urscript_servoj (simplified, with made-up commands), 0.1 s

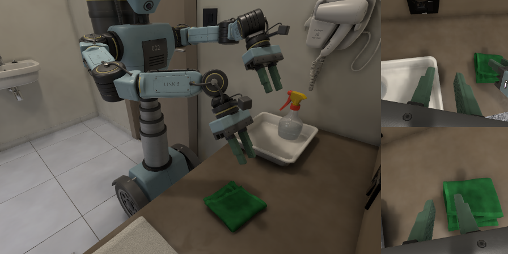R joints 80 23 -78 60 52 -66 -134, 705 -200 897, 59 -7 -81, -10 -100 1, 30. L joints 95 5 -81 55 70 -68 -148, 672 -12 1029, 57 -21 -79, -34 -94 -1, 30. Torso joints 208. Camera 894 -608 1239, -60 63 -50, 73 68 -3
right: servoj([1.3974, 0.3971, -1.3616, 1.0436, 0.9105, -1.1563, -2.3371])
right: rq_move(186)
left: servoj([1.6636, 0.0828, -1.4224, 0.9520, 1.2161, -1.1862, -2.5826])
left: rq_move(186)
set_torso([0.208])

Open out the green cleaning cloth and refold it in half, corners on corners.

right: servoj([1.4061, 0.3975, -1.3592, 1.0455, 0.9157, -1.1659, -2.3397])
left: servoj([1.6719, 0.0786, -1.4167, 0.9427, 1.2216, -1.1949, -2.5898])
set_torso([0.184])
